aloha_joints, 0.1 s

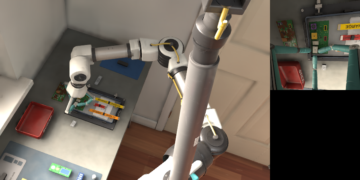R joints 106 26 -101 86 -85 75 60, 614 0 779, 7 10 -99, -100 2 -7, 20, tips 0 -21 168, 15 9 167, -10 5 164. Torso joints 207. Camera -29 344 2037, 37 -42 -83, -62 -77 11
[1.855, 0.459, -1.768, 1.495, -1.489, 1.302, 1.040, 0.12, 0.000, -0.021, 0.168, 0.015, 0.009, 0.167, -0.010, 0.005, 0.164, 0.207]

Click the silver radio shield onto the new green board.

[1.858, 0.458, -1.765, 1.495, -1.485, 1.307, 1.039, 0.12, 0.000, -0.019, 0.168, 0.015, 0.010, 0.167, -0.014, 0.008, 0.166, 0.207]
